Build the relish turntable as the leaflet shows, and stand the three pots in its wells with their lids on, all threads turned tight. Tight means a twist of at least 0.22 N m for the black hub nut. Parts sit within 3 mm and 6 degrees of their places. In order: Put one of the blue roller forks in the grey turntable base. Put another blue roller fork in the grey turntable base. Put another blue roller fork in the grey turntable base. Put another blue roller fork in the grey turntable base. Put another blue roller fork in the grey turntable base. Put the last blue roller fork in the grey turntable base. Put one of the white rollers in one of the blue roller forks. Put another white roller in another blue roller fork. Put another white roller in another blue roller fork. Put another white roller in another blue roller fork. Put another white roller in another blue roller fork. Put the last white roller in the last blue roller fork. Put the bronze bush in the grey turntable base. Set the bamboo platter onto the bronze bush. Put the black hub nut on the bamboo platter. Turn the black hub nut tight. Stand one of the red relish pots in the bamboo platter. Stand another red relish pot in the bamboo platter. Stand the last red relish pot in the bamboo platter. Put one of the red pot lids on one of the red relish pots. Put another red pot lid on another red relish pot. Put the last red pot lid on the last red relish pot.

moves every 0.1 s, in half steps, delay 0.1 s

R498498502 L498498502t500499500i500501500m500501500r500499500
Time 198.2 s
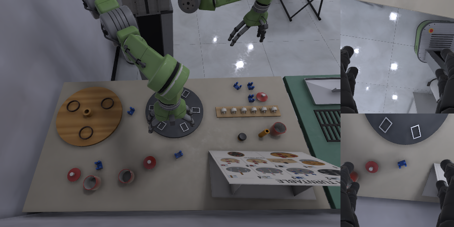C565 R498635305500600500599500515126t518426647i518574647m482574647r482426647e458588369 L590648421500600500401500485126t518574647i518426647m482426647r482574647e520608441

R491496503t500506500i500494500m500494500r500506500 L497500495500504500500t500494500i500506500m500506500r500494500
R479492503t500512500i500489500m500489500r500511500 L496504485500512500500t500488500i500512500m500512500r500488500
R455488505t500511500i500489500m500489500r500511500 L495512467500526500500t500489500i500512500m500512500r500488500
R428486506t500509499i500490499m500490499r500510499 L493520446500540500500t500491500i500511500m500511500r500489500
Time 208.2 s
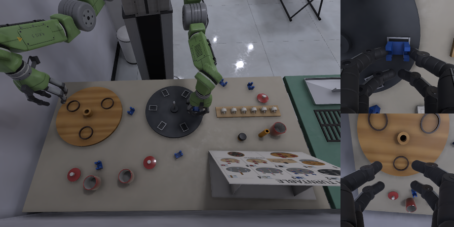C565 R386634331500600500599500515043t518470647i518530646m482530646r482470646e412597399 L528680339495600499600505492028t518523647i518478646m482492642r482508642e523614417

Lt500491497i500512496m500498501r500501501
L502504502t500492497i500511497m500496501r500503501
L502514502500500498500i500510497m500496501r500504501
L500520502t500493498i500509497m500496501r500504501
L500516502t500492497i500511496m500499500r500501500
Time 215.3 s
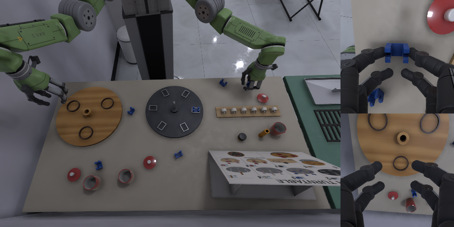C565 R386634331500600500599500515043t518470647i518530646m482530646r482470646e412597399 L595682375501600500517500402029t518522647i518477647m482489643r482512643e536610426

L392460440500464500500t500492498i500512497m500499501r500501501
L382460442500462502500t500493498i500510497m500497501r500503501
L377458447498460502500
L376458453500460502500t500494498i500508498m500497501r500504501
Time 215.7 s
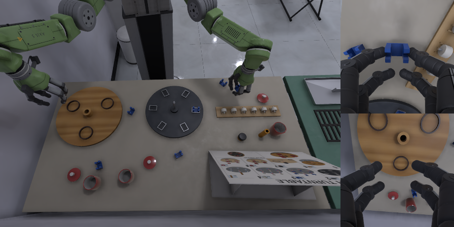C565 R386634331500600500599500515043t518470647i518530646m482530646r482470646e412597399 L572674363501600500542500409029t518522647i518477647m482488644r482513644e528609428

L375460457500460502500m500497501
L373462461500460502500m500498501
L372464467500458502500t500493498i500510498m500501500r500499500
L371466470500458502500t500492498i500511497
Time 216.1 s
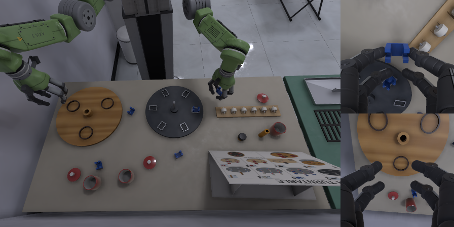C565 R386634331500600500599500515043t518470647i518530646m482530646r482470646e412597399 L546666354502600500566499425029t518522647i518476647m482485645r482516645e524609428

L370470474500460502500m500502499r500498500
L368476476499460504500t500493498
L367482480499460504500i500510497m500499500r500501500
L367490482500460502500t500494498i500508498m500498501r500502500
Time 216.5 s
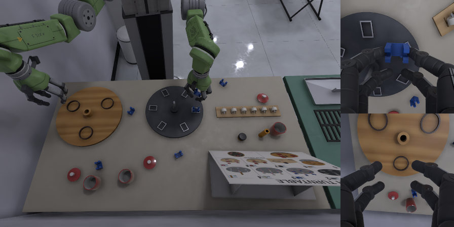C565 R386634331500600500599500515043t518470647i518530646m482530646r482470646e412597399 L520660349501600500585499447029t518522647i518476647m482487644r482514645e519610424

L369496484500460502500t500495498i500507498m500497501r500503500
L369508484500460502500r500502501
L370522487500460502500i500508498m500499500e462514463
L384538489500466502500t500492498i500512497m500503499r500496499e461514467
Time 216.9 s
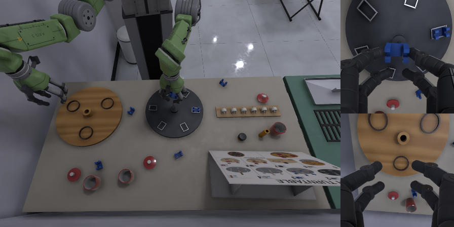C565 R386634331500600500599500515043t518470647i518530646m482530646r482470646e412598399 L492661345501600501596499473030t518522647i518476647m482485645r482517645e512612417

L404552490500472502500t500491497i500514496m500506498r500494498
L432562493498478502500t500490497r500494498
L458566497497486504500t500491497i500513496m500502499r500498499
L482562501t500492498i500512497m500499501r500501501
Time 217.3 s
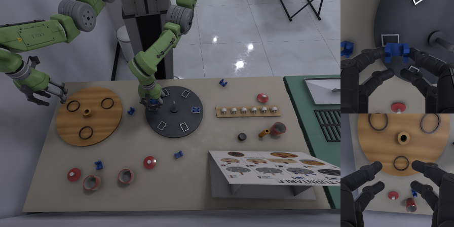C565 R385634331500600500599500515043t518470647i518530646m482530646r482470646e412598399 L474672343502600501600498491029t518522647i518477647m482490643r482511643e506617412

L496550501t500493498i500510497m500497501r500503501
L504530501t500494498i500509497m500496501r500504501
Lt500494499i500508498m500496501r500504501
Lt500495499
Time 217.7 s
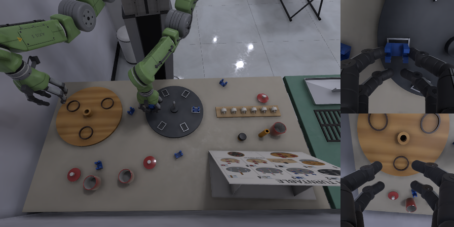C565 R386634331500600500599500515043t518470647i518530646m482530646r482470646e412598399 L473681343500600500600500493029t518522647i518476647m482487644r482514644e506619413

Lt500494498i500510497m500500501r500501500
Lt500493498m500501500r500499500
Li500509498r500499500
hold
hold
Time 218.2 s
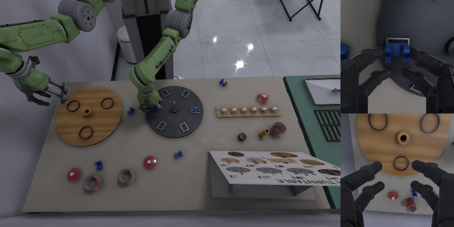C565 R386634331500600500599500515043t518470647i518530646m482530646r482470646e412598399 L473681343500600500600500492029t518522647i518476647m482486645r482515645e506619413

L504498503t500495498i500508498m500499500r500501500
Lm500498501
Lt500496499i500507498r500502501
Lt500494499i500509498m500499500r500501500
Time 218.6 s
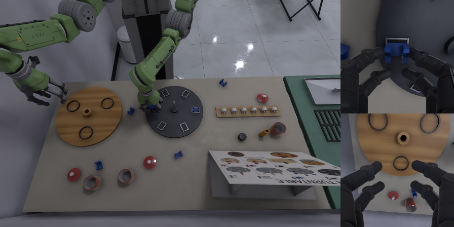C565 R386634331500600500599500515043t518470647i518530646m482530646r482470646e412598399 L473681343500600500600500492030t518522647i518476647m482485645r482516645e507619413

L502504502t500493498i500512497m500503499r500498499
L501516504499498504500i500511497
L503520505499498506500i500509497m500501499r500499500
L504516503t500494498m500499500r500501500
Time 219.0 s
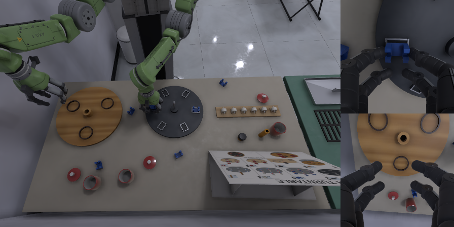C565 R386634331500600500599500515043t518470647i518530646m482530646r482470646e412598399 L473683343499600500600501493029t518522647i518477647m482487645r482515644e507620414

L502512502i500508498r500502501
L502510502m500498501
L502508502i500510497m500501500r500499500
Lt500493498
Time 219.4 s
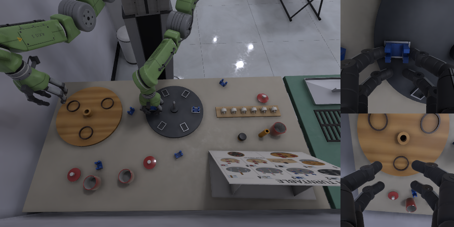C565 R386634331500600500599500515043t518470647i518530646m482530646r482470646e412598399 L473686343498600500600502493029t518522647i518476647m482485645r482516645e507621414

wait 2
Lt500497499i500505499
L502498502t500501500i500501500m500499500r500501500
Li500499500m500498500
Lt500502500i500498500m500497500r500503500
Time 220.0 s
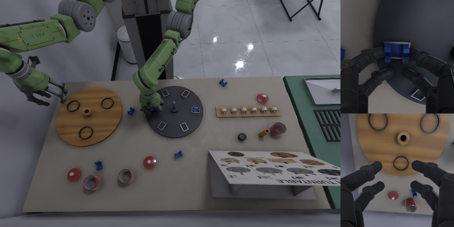C565 R386634331500600500599500515043t518470647i518530646m482530646r482470646e412598399 L473686343498600500600502493032t518523647i518475647m482486645r482515645e507621414

Lt500502500i500498500m500497500r500503500
L500496502t500499500i500500499m500499500r500501500
L500480502t500504500i500495500m500491501r500508501
L500464502t500506500i500494500m500488502r500511502
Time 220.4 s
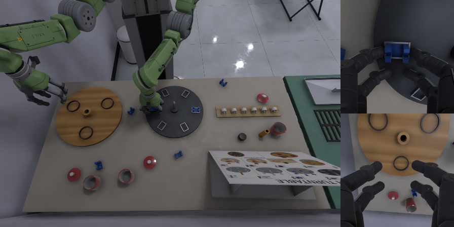C565 R386634331500600500599500515043t518470647i518530646m482530646r482470646e412598399 L473684343498600500600502493035t518524647i518474647m482482645r482519645e507621414

L500462502500506500500i500496500m500489501
L495468503500514500500i500499500m500493501r500507501
L489474502500528500500
L484480499498542500500
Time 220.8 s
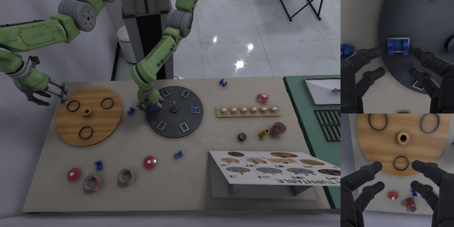C565 R386634331500600500599500515043t518470647i518530646m482530646r482470646e412598399 L472678344498600500599502483044t518530647i518470647m482471646r482529647e507619413

L476486498498556500500m500499500
L472492499498564498500m500499500
L469494501498568498500
L471496501498568500500
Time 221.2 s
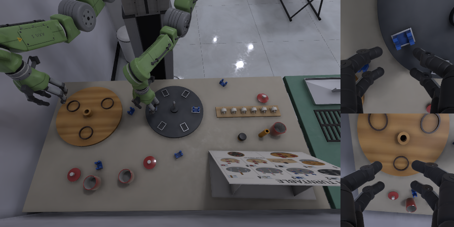C565 R386634331500600500599500515043t518470647i518530646m482530646r482470646e412598399 L466676343499600499582501443044t518530647i518470647m482470646r482530647e504616411

L471500501500570500500
L471502501500570500500
L471502501498568500500
L471504501498568500500e484484489
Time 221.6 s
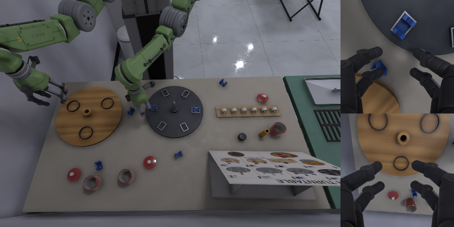C565 R386634331500600500599500515043t518470647i518530646m482530646r482470646e412598399 L460676343499600500545500411044t518530647i518470647m482470646r482530647e501614409

L472504499498568500500
L471506501500568500500
L471506501500570500500
L472504499498568500500
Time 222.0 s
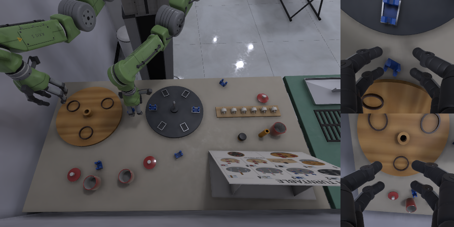C565 R386634331500600500599500515043t518470647i518530646m482530646r482470646e412598399 L454678342500600500497500400044t518530647i518470647m482470646r482530647e497611407

L475506502498560500500
L479504503500550500500
L486504502500536500500
L492500501500522500500
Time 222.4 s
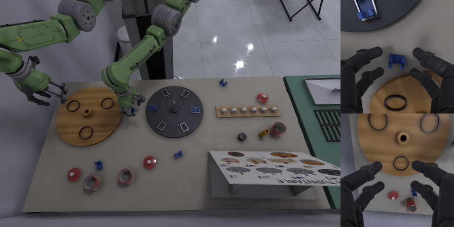C565 R386634331500600500599500515043t518470647i518530646m482530646r482470646e412598399 L449679342500600500461500408044t518530647i518470647m482470646r482530647e494609405

L498502502500510500500
hold
hold
hold
L503516505
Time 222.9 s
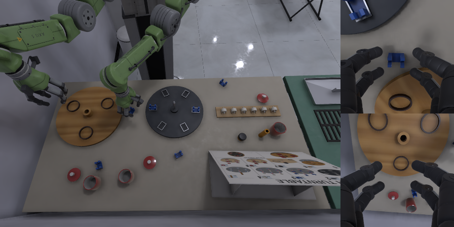C565 R386634331500600500599500515043t518470647i518530646m482530646r482470646e412598399 L448679342500600500457500410044t518530647i518470647m482470646r482530647e494609404

L503532505
L501538504
L502530502
L502524502
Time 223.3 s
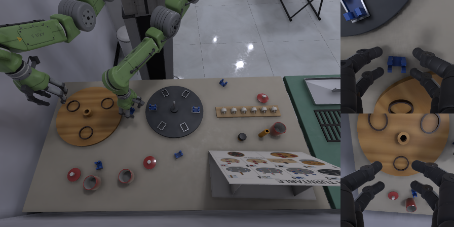C565 R386634331500600500599500515043t518470647i518530646m482530646r482470646e412598399 L448685342500600500457500410044t518530647i518470647m482470646r482530647e493611404

L502518502498502502500t500496500i500503500m500503500r500497500
L502512502t500494500i500505500m500505500r500495500
Lt500494500i500505500r500495500
Lt500494500i500505500m500505500r500495500
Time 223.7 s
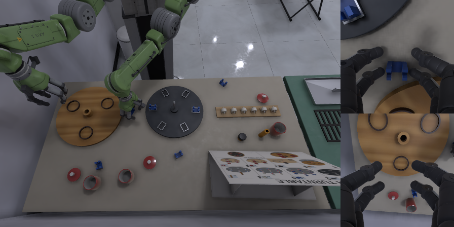C565 R386634331500600500599500515043t518470647i518530646m482530646r482470646e412598399 L448689342500600500456500410037t518526647i518473647m482473646r482526647e493612404

Lt500495500i500505500m500505500r500495500
Li500505500m500505500r500495500
Lt500497498i500505498m500505498r500495498
L502498502t500493497i500510496m500512496r500488496
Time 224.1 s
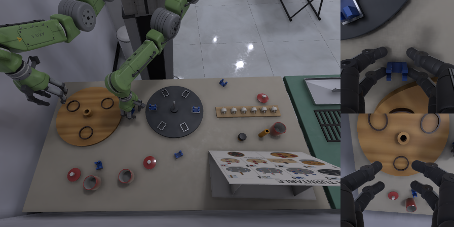C565 R386634331500600500599500515043t518470647i518530646m482530646r482470646e412598399 L448689342500600500456499410025t518520647i518479647m482476647r482523647e493612404

L502490502t500501500i500501500m500504499r500496499
L503478505500498500500t500502501m500504500r500496500
L511468508500494500500m500505500
L525464518500486500500i500498501m500506500r500494500
